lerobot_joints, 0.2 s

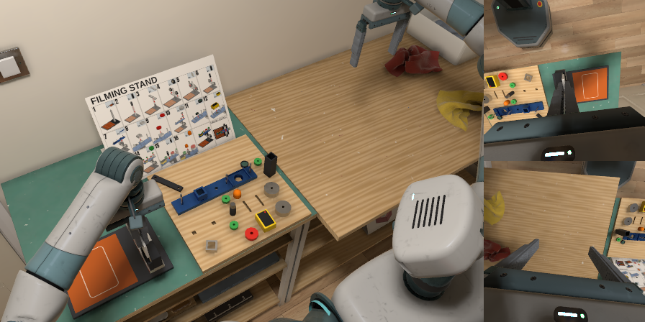R joints 123 40 -108 64 -70 104 -158, 682 -399 348, 0 0 -100, 0 100 0, 128. L joints 116 70 -97 120 107 -101 56, 466 395 224, 0 0 -100, -8 100 0, 5. Torso joints 621. Camera -92 431 1123, 57 -30 -76, -44 -90 2
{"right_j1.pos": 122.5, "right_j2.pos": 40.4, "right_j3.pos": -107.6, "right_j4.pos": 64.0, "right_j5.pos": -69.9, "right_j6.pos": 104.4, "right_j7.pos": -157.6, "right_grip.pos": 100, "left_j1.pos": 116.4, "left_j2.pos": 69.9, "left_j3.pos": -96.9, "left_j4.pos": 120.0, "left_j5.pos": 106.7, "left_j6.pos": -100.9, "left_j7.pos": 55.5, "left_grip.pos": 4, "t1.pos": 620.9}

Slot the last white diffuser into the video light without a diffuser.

{"right_j1.pos": 122.5, "right_j2.pos": 40.4, "right_j3.pos": -107.6, "right_j4.pos": 64.0, "right_j5.pos": -69.9, "right_j6.pos": 104.4, "right_j7.pos": -157.6, "right_grip.pos": 100, "left_j1.pos": 115.5, "left_j2.pos": 70.1, "left_j3.pos": -97.2, "left_j4.pos": 120.6, "left_j5.pos": 105.9, "left_j6.pos": -100.0, "left_j7.pos": 56.2, "left_grip.pos": 0, "t1.pos": 620.9}
